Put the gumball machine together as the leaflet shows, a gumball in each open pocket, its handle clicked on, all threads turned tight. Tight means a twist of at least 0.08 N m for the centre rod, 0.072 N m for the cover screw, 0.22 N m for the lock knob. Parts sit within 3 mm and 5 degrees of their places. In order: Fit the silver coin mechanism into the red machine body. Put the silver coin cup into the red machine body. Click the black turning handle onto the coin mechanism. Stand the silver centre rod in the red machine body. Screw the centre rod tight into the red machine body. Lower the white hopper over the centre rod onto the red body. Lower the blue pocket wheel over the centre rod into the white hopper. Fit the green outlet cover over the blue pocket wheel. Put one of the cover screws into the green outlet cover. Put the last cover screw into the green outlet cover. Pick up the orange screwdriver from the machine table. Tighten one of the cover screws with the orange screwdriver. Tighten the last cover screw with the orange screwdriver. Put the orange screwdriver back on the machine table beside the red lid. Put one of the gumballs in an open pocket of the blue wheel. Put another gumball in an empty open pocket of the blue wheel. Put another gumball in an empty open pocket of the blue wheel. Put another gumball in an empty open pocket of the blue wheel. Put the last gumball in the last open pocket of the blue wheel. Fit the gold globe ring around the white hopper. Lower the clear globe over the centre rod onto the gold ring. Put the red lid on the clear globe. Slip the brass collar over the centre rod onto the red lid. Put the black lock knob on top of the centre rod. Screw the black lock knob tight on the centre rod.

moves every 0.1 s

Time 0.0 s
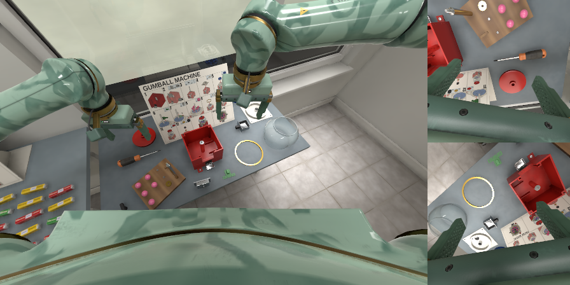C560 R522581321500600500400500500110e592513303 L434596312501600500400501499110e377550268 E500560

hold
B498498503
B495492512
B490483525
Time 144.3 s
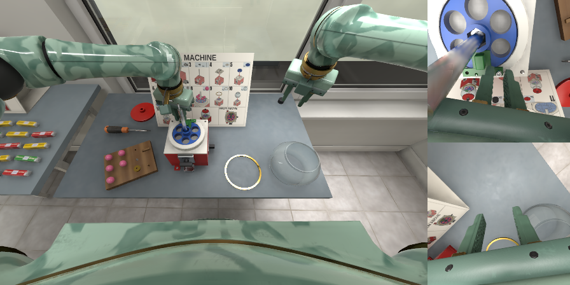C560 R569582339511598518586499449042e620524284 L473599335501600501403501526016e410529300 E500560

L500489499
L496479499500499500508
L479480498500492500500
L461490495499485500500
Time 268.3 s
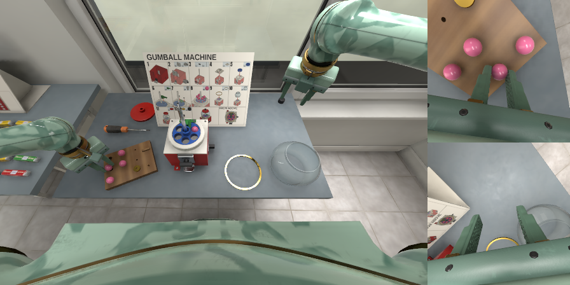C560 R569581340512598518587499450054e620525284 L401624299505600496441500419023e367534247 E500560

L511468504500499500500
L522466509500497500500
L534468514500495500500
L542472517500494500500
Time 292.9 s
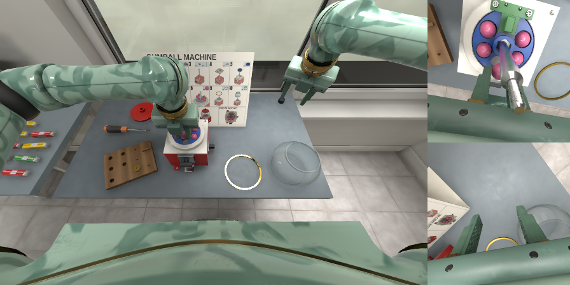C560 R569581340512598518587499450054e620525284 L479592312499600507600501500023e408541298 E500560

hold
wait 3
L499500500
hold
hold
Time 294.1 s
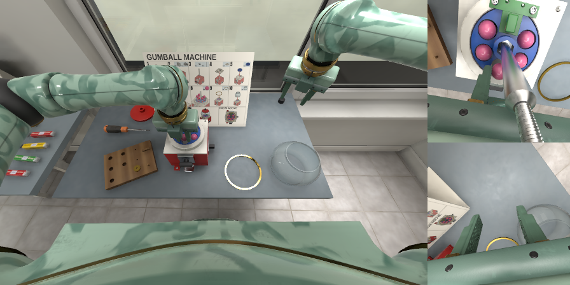C560 R569581340512598518587499450054e620525284 L479597312500600506600500498023e407545297 E500560

L500508499
L500502499500500500507
hold
L500499500
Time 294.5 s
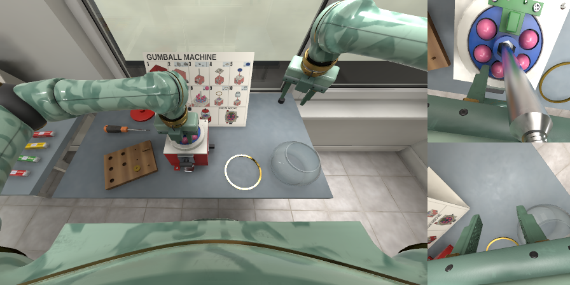C560 R569581340512598518587499450054e620525284 L479600312500600506600500497030e407546297 E500560

hold
hold
hold
R493508495500505501472 L500490500
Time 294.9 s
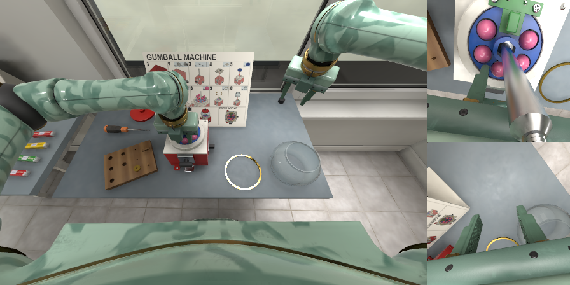C560 R569581339512598518586499450054e620525284 L478599312500600506600500497030e407546297 E500560

R484518489499509502500 L499480500500500500510
R476527483498513503500 L494473501
R471532480497516504500 L486472502501499500500
R468536478497518505500 L473471505501497500500
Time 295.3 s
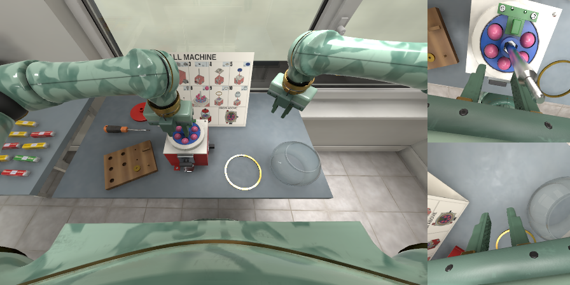C560 R559593333510599513574501433026e616528288 L475588312500600507600500498040e404539297 E500560

R467536478497518504500 L461474508501495501500
R466536477497518504500 L453479512501492501500
R467536477497518505500 L450485516502491501500
R468536478497518505500 L450491519502489501500
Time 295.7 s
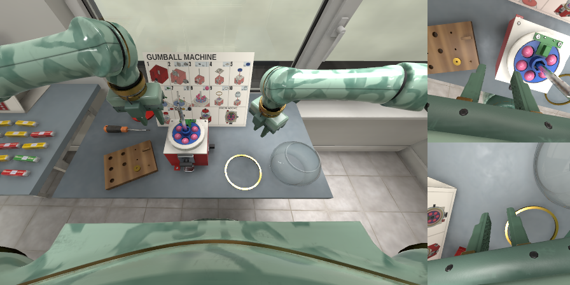C560 R545608323507600506554502416026e608535294 L455580318499600510600500510040e391533287 E500560

R468536478497518505500 L451494521503488501500
R468535479497517505500 L451498523503488502500
R470533480497516504500 L451500523503487502500
R476526483498514504500 L451501524504486502500
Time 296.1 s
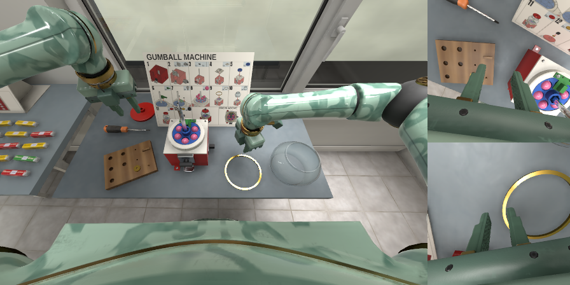C560 R533621316502600502535501406026e599545298 L437580327496599512597501525040e381533277 E500560

R482519488499510503500 L451501524504486501500
R491509494 L453502524504487501500
R497503498500501501500 L456502523503488502500
L464502519503490502500
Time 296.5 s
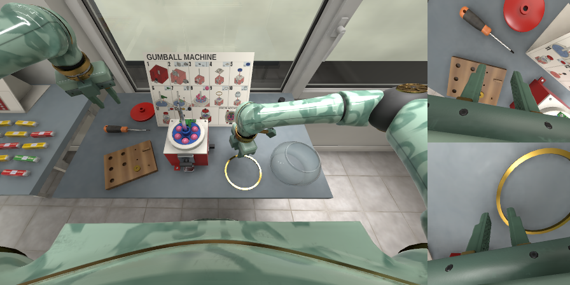C560 R528627313500600501526501403026e596549299 L418581337492598516590500543040e377534271 E500560

L475501513503492501500
L487500506
R500499499
L500500500
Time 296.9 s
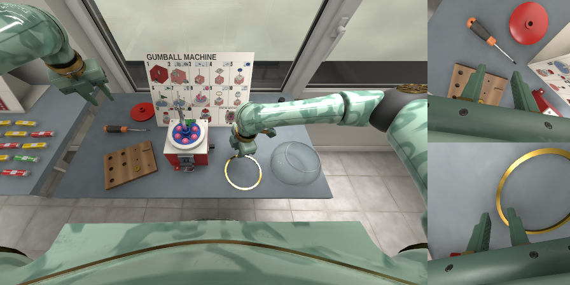C560 R528626313499600501526501403026e597549299 L411581340490598518587500549040e376534270 E500560

hold
R500501500
R500508500
R500516499499500499500
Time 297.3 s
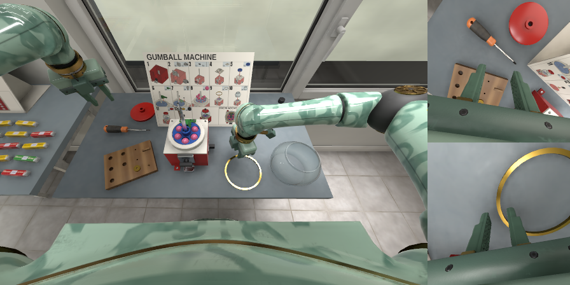C560 R528629313500600500526500403026e596550298 L411581340490598518587500549040e376535270 E500560

R500519499
R500516500
R500509500
R500503499
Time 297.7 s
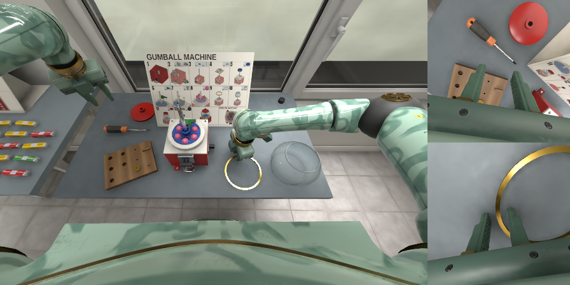C560 R528634313500600500526499404026e595554298 L411581340490598518587500549040e376535270 E500560

hold
hold
R500499500500500500474
hold
hold
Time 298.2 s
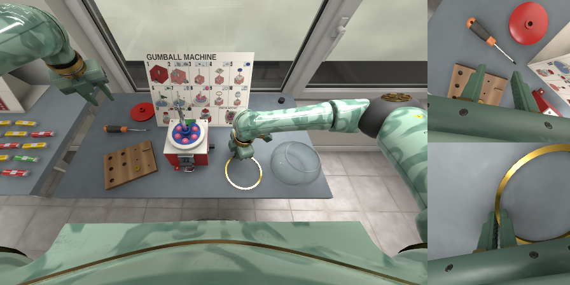C560 R528634313500600500526499403005e595554298 L411581340490598518587500549040e376535270 E500560

hold
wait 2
R500488499
R500476499500501500500
R497463501500504500500e501473506
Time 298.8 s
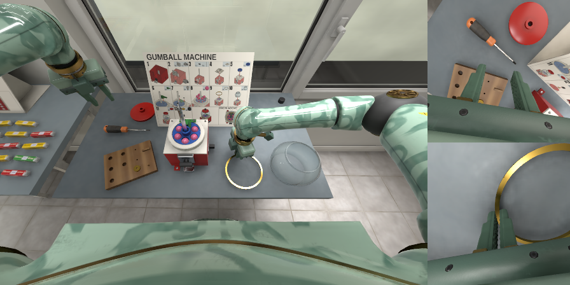C560 R528630313500600500526500403005e595551298 L411581340490598518587500549040e376535270 E500560

R493455503500508500500
R489449504500512500500
R487447504499514500500
R485446505499515500500
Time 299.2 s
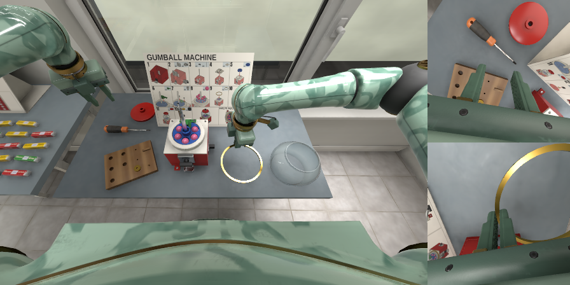C560 R524610315500600500511500401005e594537302 L411582340490598518587500549040e376535270 E500560

R484446506499516500500
R484446507500517499500
R483447507500518499500
R481447507500520500500
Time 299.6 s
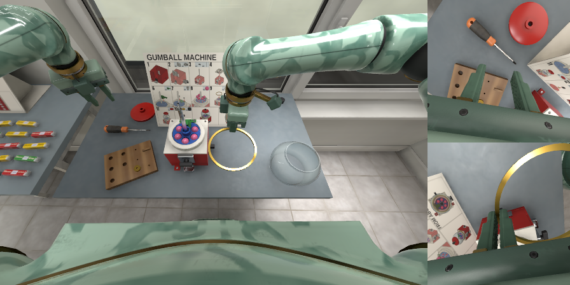C560 R519591317500600500490500401005e588520304 L411581340490598518587500549040e376535270 E500560

R480448508500521500500
R478450510500524500500
R475453512500527500500
R472464514500532501500
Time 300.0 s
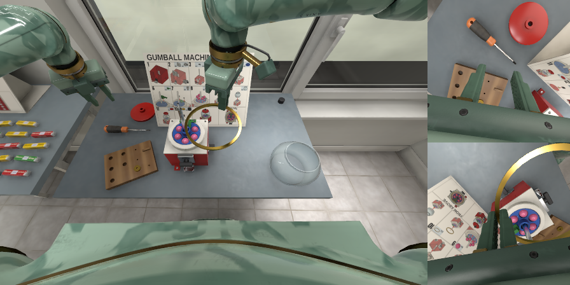C560 R510570321500600500458501409005e578503302 L411581340490598518587500549040e376535270 E500560

R469478516500535501500
R469497518500535500500
R471513517500532500500
R482529511501521501500
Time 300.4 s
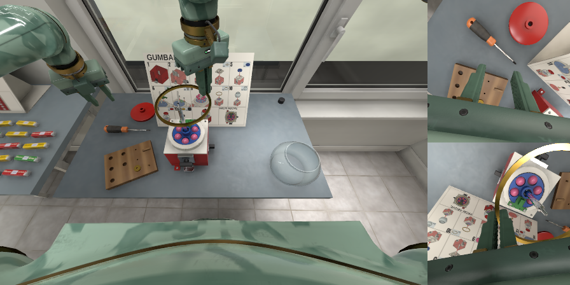C560 R497563328501600500420501440005e562499302 L411581340490598518587500549040e376535270 E500560

R494540504501508501500
R502545501
R503545500
R503545500
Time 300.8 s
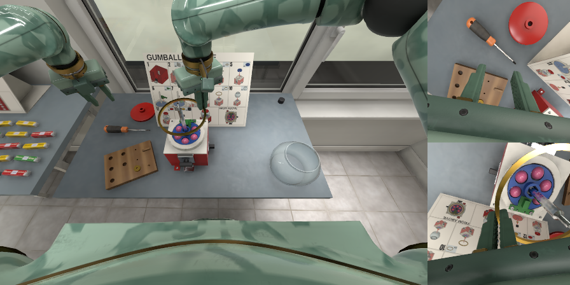C560 R494582330500600500413500451005e560508305 L411581340490598518587500549040e376535270 E500560

R502542500
R502536500
R502528501
R501515500
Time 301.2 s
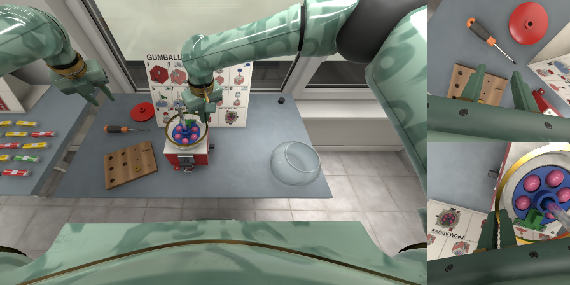C560 R495596330500600500413500451005e559517307 L411581340490598518587500549040e376535270 E500560

hold
hold
hold
R497501500495501501500
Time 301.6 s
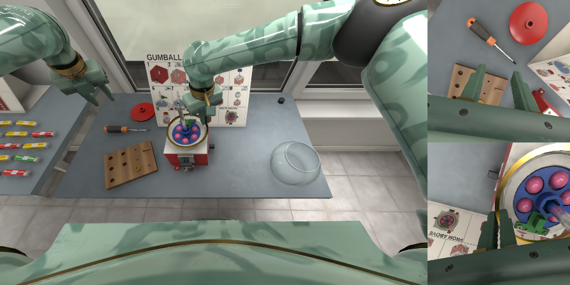C560 R495599330500600501413500450005e560518307 L411581340490598518587500549040e376535270 E500560

R495504501492501501500
R496506499493501501500
R499506497
R500503497500500500500
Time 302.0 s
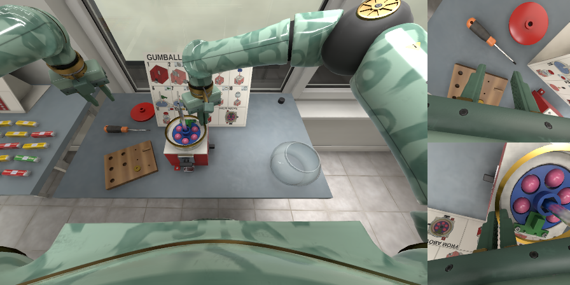C560 R494601330499600492412495452005e558522307 L411581340490598518587500549040e376535270 E500560

R500501499501500500510
hold
R501499500500500500500
R501499499
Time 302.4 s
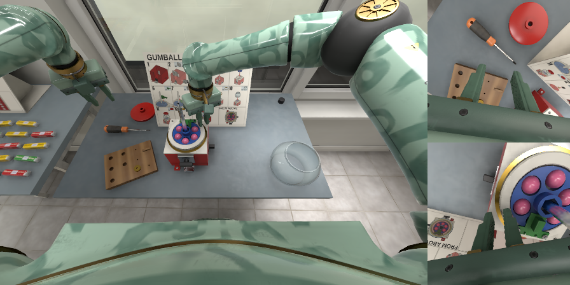C560 R494601330499600493412496452015e558522308 L411581340490598518587500549040e376535270 E500560

hold
hold
hold
R500492500
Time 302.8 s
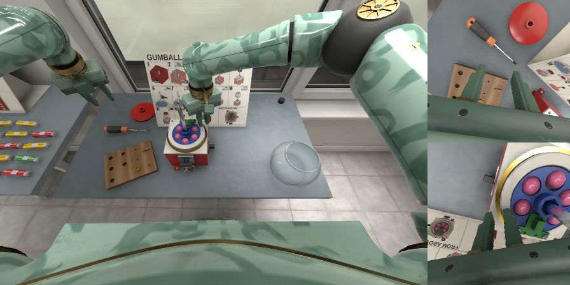C560 R494601330499600492413496452015e558522308 L411581340490598518587500549040e376535270 E500560

R500484500
R500481500
R500483499
R500490499
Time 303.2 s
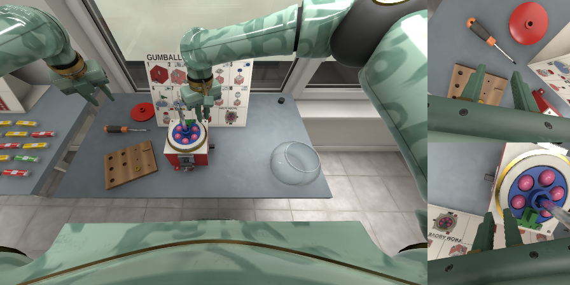C560 R494594330499600493413496452015e559518307 L411581340490598518587500549040e376535270 E500560

R500496499
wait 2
Re501504501
Re505516503
Re508528504
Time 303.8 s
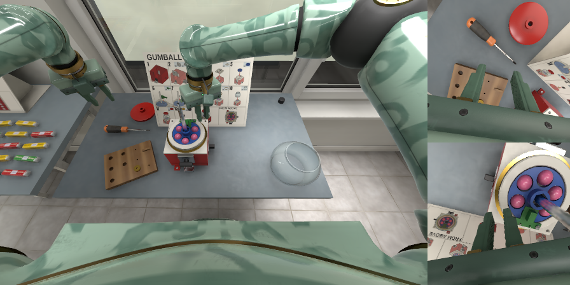C560 R494593330499600492413496452015e559520307 L411581340490598518587500549040e376535270 E500560

Re508533503
R501499500e506535501
Re504535499
R500500500e500534498
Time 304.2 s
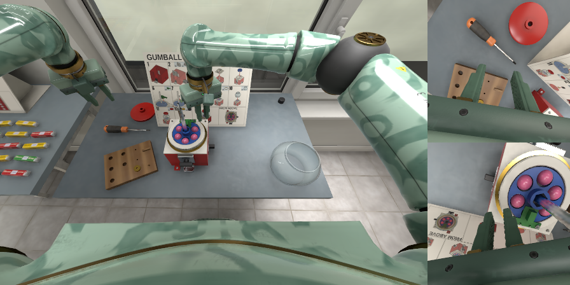C560 R494593330499600492413495452015e562534308 L411581340490598518587500549040e376535270 E500560

Re498528498
R500500500
hold
hold
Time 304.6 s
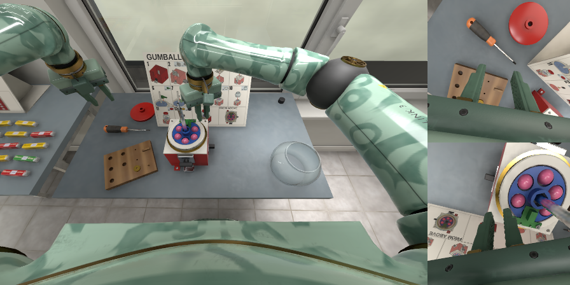C560 R494593330499600492412496452015e562541307 L411581340490598518587500549040e376535270 E500560

hold
R511497495501499500540
R524494490501497500540
R539494486501496500536
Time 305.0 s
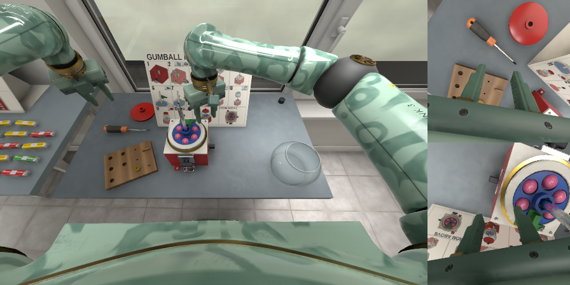C560 R498592328499600493413496450055e567540307 L411581340490598518587500549040e377535270 E500560

R547496482501495500500
R551499480501495500500e552503489
R552501479501495499500e552505485
R552503480500495499500
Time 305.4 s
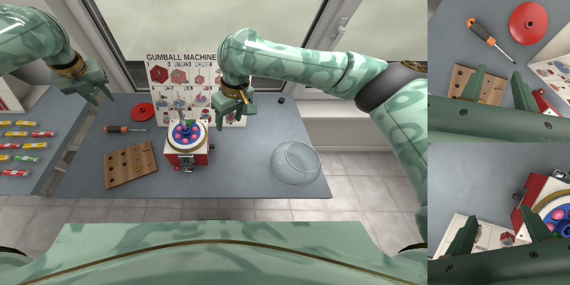C560 R516592322499600496416497445066e588541303 L411581340490598518587500549040e376535270 E500560

R552504480500495499500
R553505480501495500500
R552505479501495500500
R551504480500495499500
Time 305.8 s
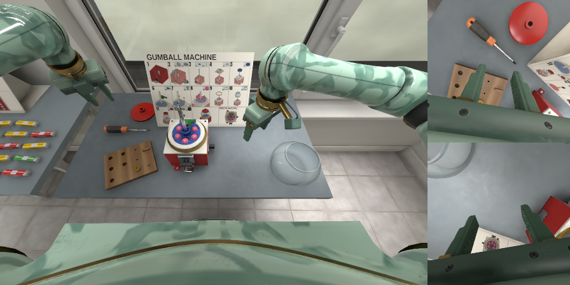C560 R537593314499600498420498439066e609542293 L411581340490598518587500549040e376535270 E500560

R552504480500495499500e543504461
R551505480501495499500
R552506480501495500500
R550505481501496500500
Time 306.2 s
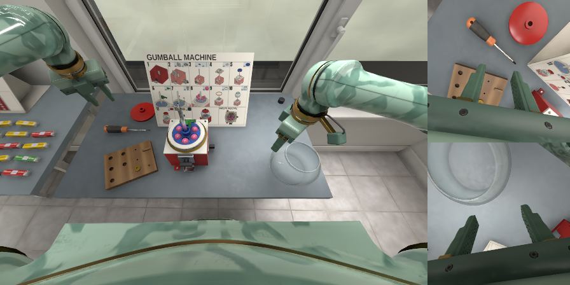C560 R560596306499600499425499433066e626543275 L411581340490598518587500549040e376535270 E500560

R548505481501496499500
R539504484501496499500
R527503489
R514502495500499500500
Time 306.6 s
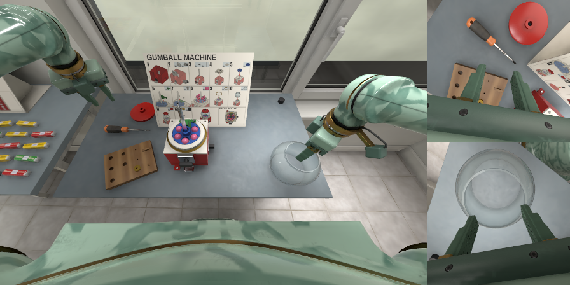C560 R577597299500600501429500430066e636540257 L411581340490598518587500549040e376535270 E500560

hold
hold
hold
R500507500
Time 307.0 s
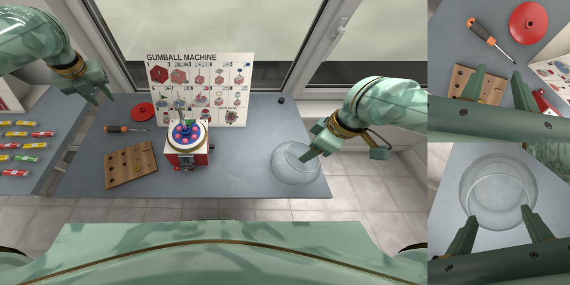C560 R578598299500600501429500430066e637540256 L411581340490598518587500549040e376535270 E500560

R501515500
R501520500499499499500
R501520500
R500517500500500500500
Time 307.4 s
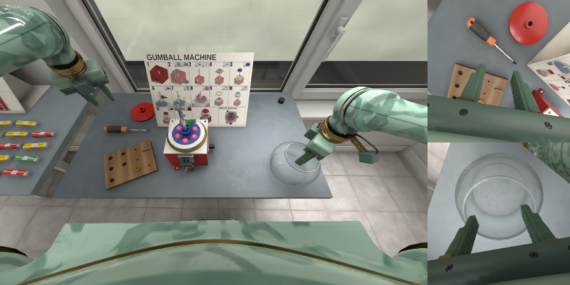C560 R578604299501600500430500429066e636543256 L411581340490598518587500549040e376535270 E500560

R499514499
R499508499
R500503499500500500522
hold
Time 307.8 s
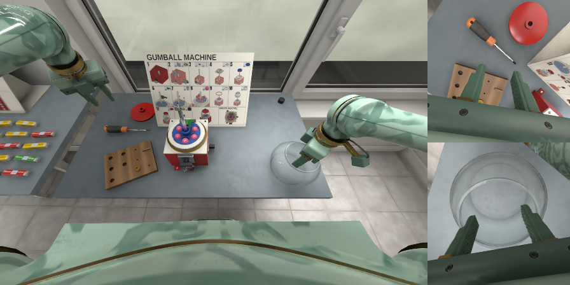C560 R578609299500600500429500429072e636544256 L411581340490598518587500549040e376535270 E500560

hold
hold
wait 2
R500487500
R499475500
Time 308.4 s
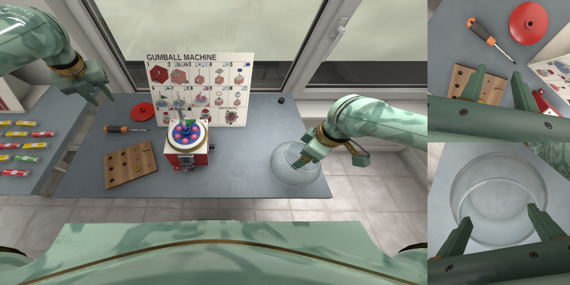C560 R578608299500600500429500429084e636543256 L411581340490598518587500549040e376535270 E500560

R491466501
R482462503
R473462505
R467462506
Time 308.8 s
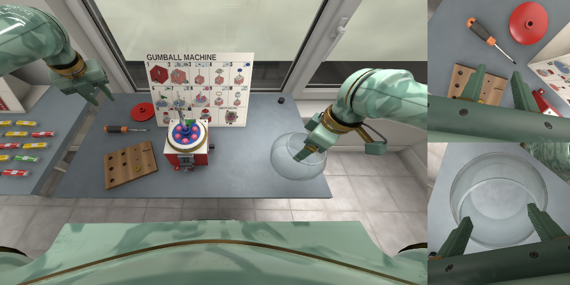C560 R574595300500600500429500429084e634540263 L411581340490598518587500549040e376535270 E500560

R464464507
R463465507
R462466507
R462466507
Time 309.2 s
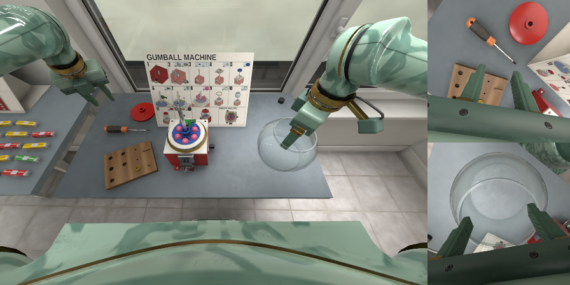C560 R556578303500600500429500429084e624534280 L411581340490598518587500549040e376535270 E500560

R463467507
R462467507
R462467507
R462467507
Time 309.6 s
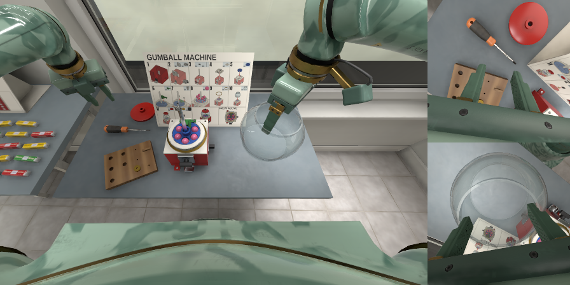C560 R541565307500600500429500429084e610522292 L411581340490598518587500549040e376535270 E500560

R463467507
R463467507
R462467507e462475513
R461467507e460476511
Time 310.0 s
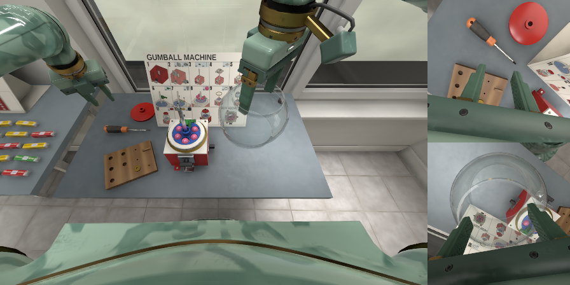C560 R525551310500600500429500429084e595510299 L411581340490598518587500549040e376535270 E500560

R460469508e459478508
R459471508
R457476509
R455481510
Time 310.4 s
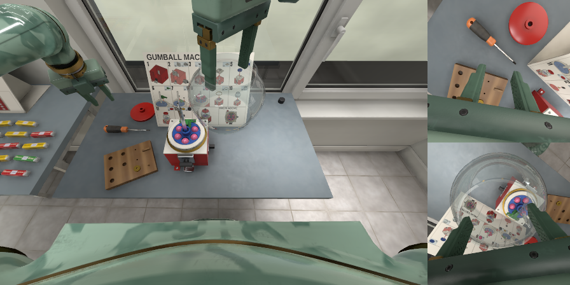C560 R508539313500600500429500429084e577501301 L411581340490598518587500549040e376535270 E500560

R453488511
R452493512e448498501
R452501513e449505500
R455509512e453513500
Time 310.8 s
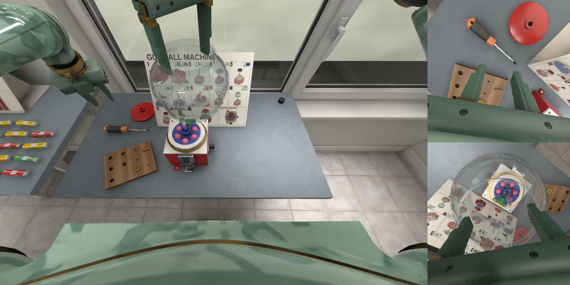C560 R488536318501600499429500429084e556499301 L411581340490598518587500549040e376535270 E500560

R469524509e469519503
R483537505e487528507
R495544503
R500546501
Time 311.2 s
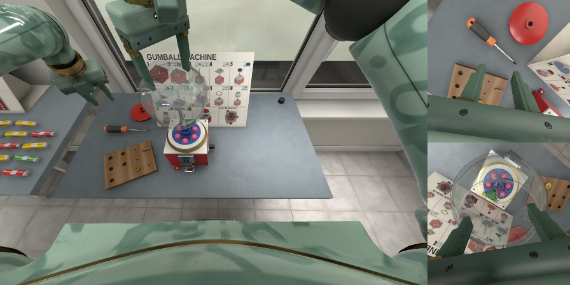C560 R479550321500600500429500429084e547509303 L411581340490598518587500549040e376535270 E500560

R501546500
R501545499
R501537499
R501528499
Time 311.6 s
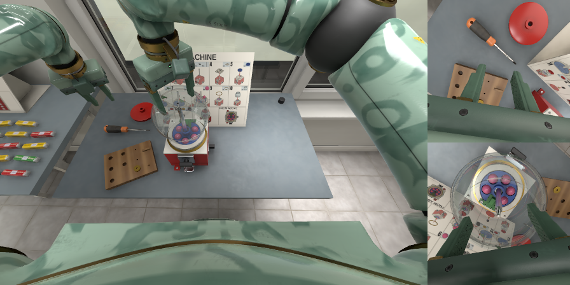C560 R479568321500600500429500429084e549521306 L411581340490598518587500549040e376535270 E500560

R500515499
hold
hold
R501499500
hold
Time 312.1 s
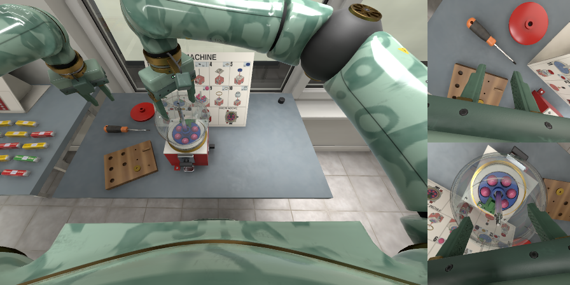C560 R479572321500600500429500429084e550524307 L411581340490598518587500549040e376535270 E500560

R501501500
R500503501
R501505501499501500500
R501505501
